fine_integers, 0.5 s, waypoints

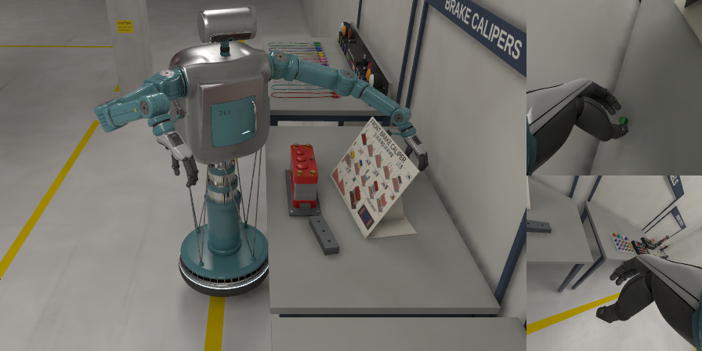R 578 -392 318, 0 0 -100, 98 17 0, 59, tips 15 10 125, 24 84 125, 6 84 125. L 546 632 32, 0 -1 -100, -97 -24 1, 30, tips 15 -24 124, 23 -69 125, 7 -69 125. Base. Camera 1726 -807 1074, -73 43 -53, 51 86 1
57769,-39235,31819,-20181,-24057,-41,5925,1529,975,12452,2396,8387,12524,612,8412,12506,54553,63196,3229,24719,-19272,5,3010,1529,-2422,12425,2349,-6942,12541,652,-6921,12541,0,0,0

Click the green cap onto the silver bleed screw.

57773,-39269,31816,-20181,-24056,-42,5798,1531,1037,12467,2398,8370,12524,658,8414,12506,54542,63241,1661,24731,-19414,3,2689,1528,-2722,12425,2349,-6642,12541,652,-6620,12541,-30,-51,-1
